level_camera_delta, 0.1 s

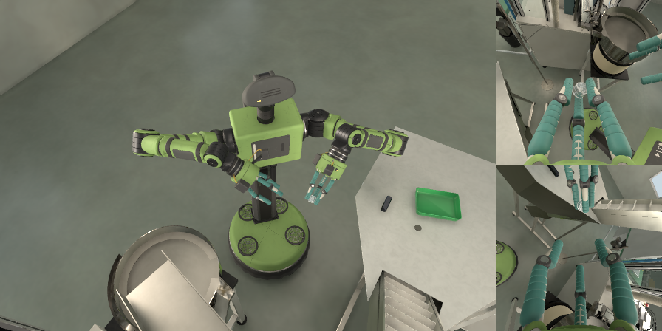R 22 945 551, 76 57 -30, 42 -79 -44, 57. L 145 963 539, -50 61 -62, -84 -51 18, 24. Camera 1160, -6 82 58, 100 7 0

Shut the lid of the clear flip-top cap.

R463493496500511500503 L568505482506472508491
